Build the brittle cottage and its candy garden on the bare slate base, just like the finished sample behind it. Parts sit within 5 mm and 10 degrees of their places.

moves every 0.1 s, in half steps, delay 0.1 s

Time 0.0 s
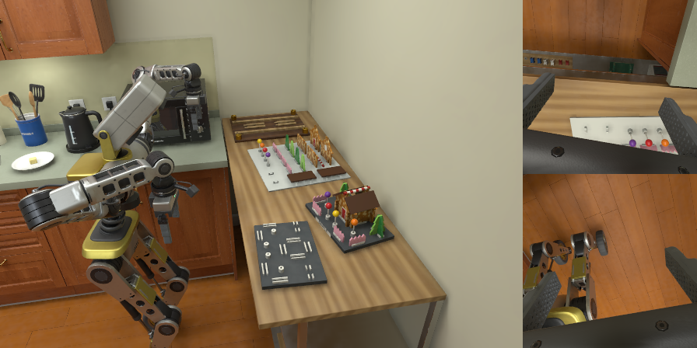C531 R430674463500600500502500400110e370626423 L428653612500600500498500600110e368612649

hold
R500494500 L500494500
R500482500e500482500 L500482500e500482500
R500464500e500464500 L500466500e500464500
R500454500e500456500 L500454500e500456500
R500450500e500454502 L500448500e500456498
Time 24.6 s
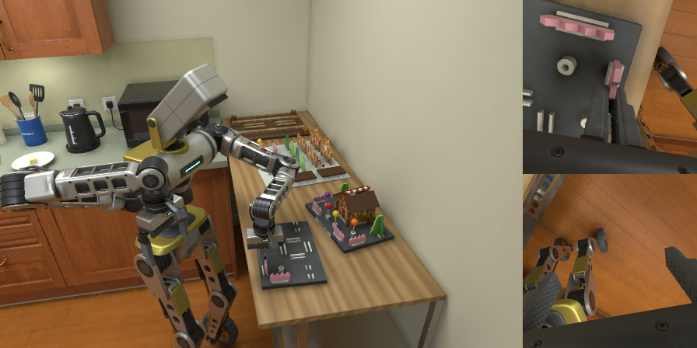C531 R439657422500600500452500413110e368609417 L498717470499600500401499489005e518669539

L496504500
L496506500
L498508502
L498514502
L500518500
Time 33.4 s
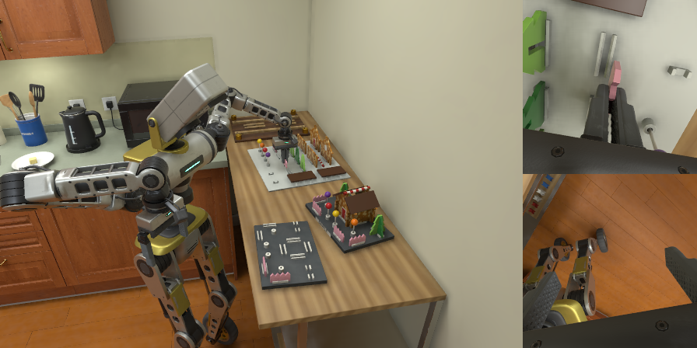C531 R439657422500600500452500413110e368609417 L522717635500600501403500477005e456635642

L495496394498502500500
L493496396498502500500
L491496396500504500500e534512498
L491496396e542520497
L489496396498502500500
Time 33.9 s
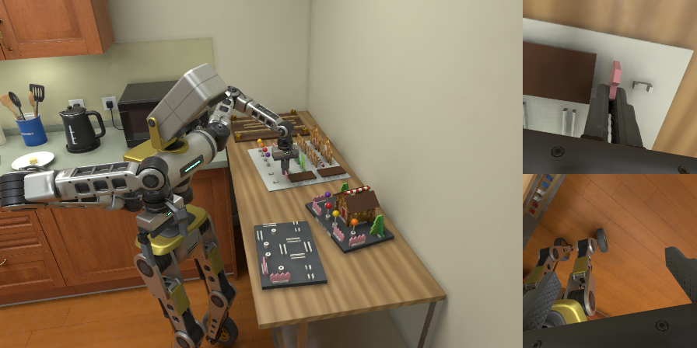C531 R439657422500600500452500413110e368609417 L520716606500600501402500480005e464637642

L487496396498504500500
L485496396
L483496396500502502500
L483496396500502502500
L481496396500504500500
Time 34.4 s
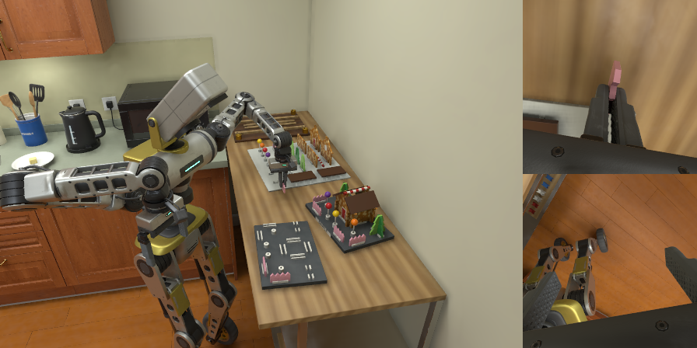C531 R439657422500600500452500413110e368609417 L516715577500600500402500482005e484644637

L479496396
L477496398500502500500
L477498398500502500500
L473498398498504500500e585544409
L471498398e577538401
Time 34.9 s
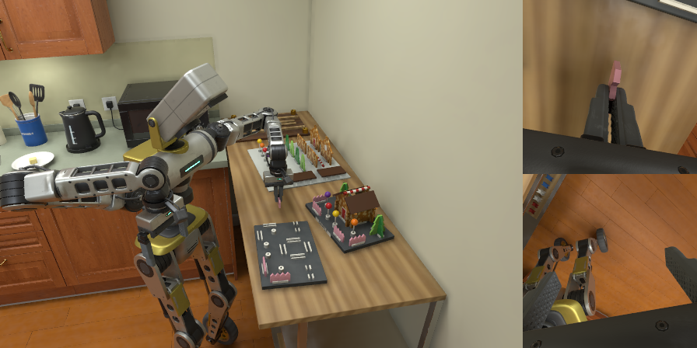C531 R439657422500600500452500413110e368609417 L510714549500600500401500485005e509658618

L469498400500502500500e569534391
L463502400500504500500
L459502403
L457504413
L457508427498502500500
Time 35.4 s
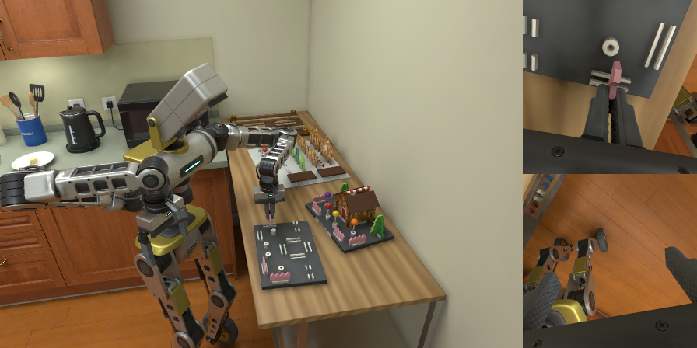C531 R439657422500600500452500413110e368609417 L500714521500600501401500488005e523667587

L463512452
L474514476500502500500
L486508492
hold
hold
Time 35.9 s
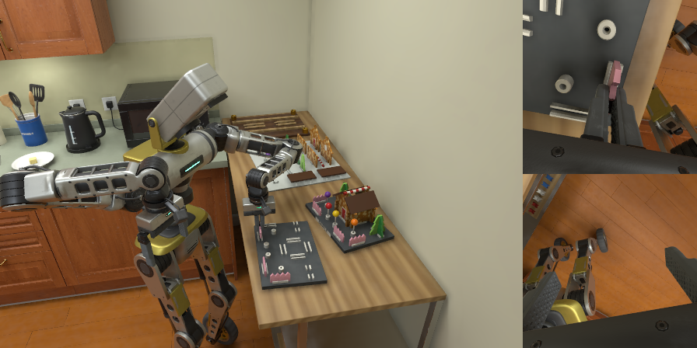C531 R439657422500600500452500413110e368609417 L493716512500600500401500489005e524670577

hold
hold
L500506500
L498512502500500502500
L498518502
L500518500
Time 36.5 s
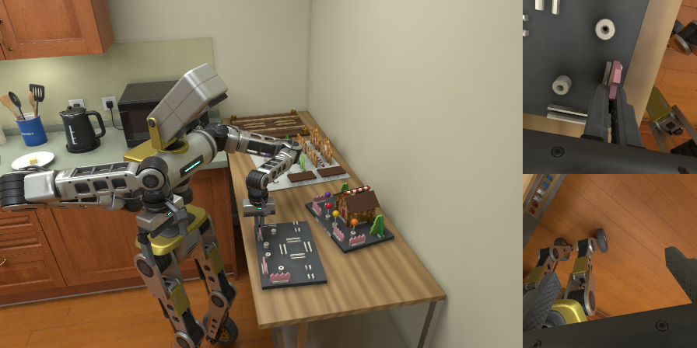C531 R439657422500600500452500413110e368609417 L493719513499600500401499489005e523671578

L500514500
L500510500
L500506500
hold
hold
L500502500500500500515
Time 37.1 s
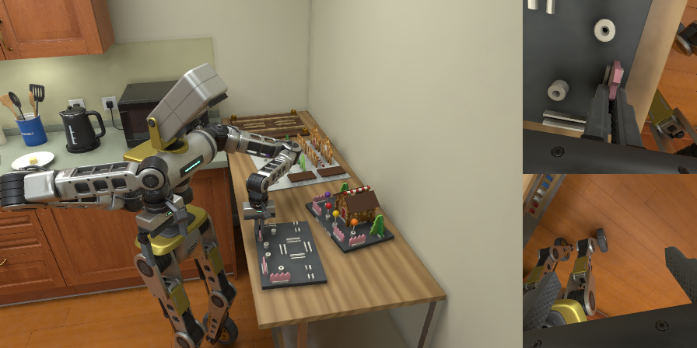C531 R439657422500600500452500413110e368609417 L493721513499600500401499489005e523672578

hold
hold
hold
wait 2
L500482500
L504460502
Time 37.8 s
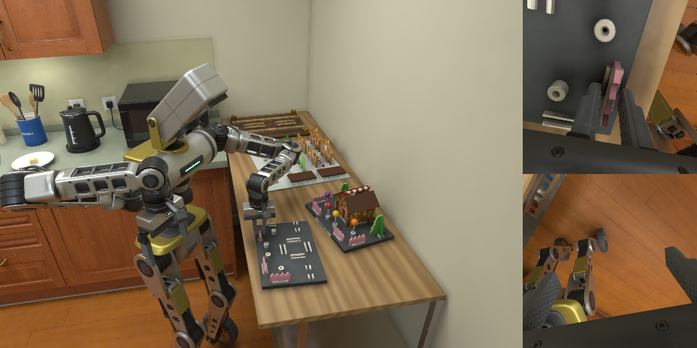C531 R439657422500600500452500413110e368609417 L493720513499600500401499489020e523672578

L516442508
L530432522502500500500
L543438549504498500500
L549454575504496500506
L549470593504498502500
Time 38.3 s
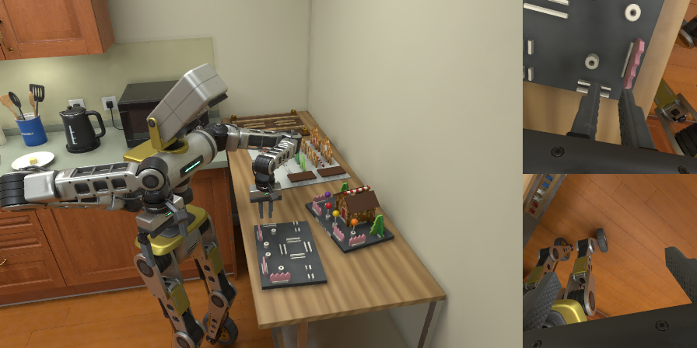C531 R439657422500600500452500413110e368609417 L501704523500600502401500488026e523662590

L545480599504498502500
L537490602506498500500
L533494604506498500500
L531498608504496502500
L527502610504496502500
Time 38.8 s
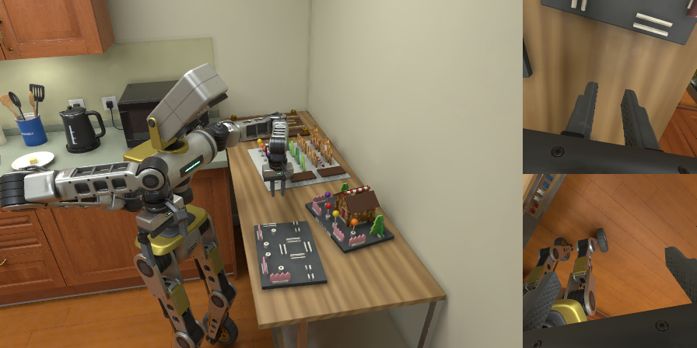C531 R439657422500600500452500413110e368609417 L512701552498600506401499485026e507654620

L525502608506498500500
L523504608506498500500
L521506610504496500500
L517506610504496500500e407470547
L515506610504498500500e412474533
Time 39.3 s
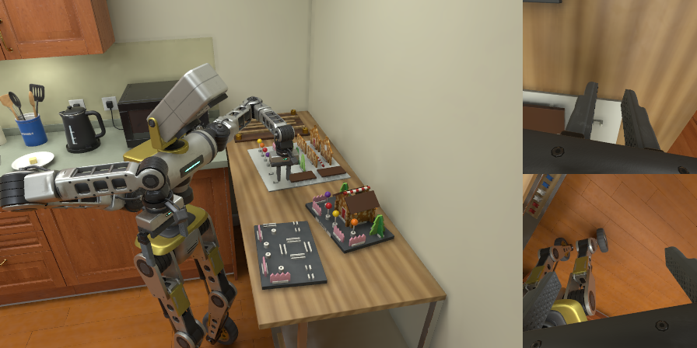C531 R439657422500600500452500413110e368609417 L518702582497600510402499482026e481644638

L515508610504498500500e424474521
L513510610506498502500e432476517
L511510610506498500500
L509512610506498500500
L507510610504498500500
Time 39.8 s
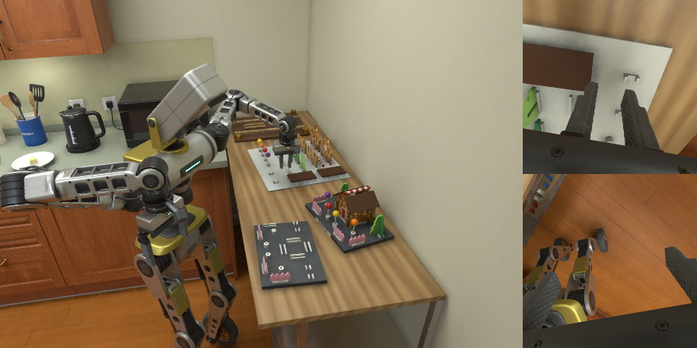C531 R439657422500600500452500413110e368609417 L521705612497599514402499480026e463637642

L505512610504498502500e464490502
L503512610504496500500e474496500
L503512610506496500500e480494500
L499512610e486498500
L497512610504498500500e492500500
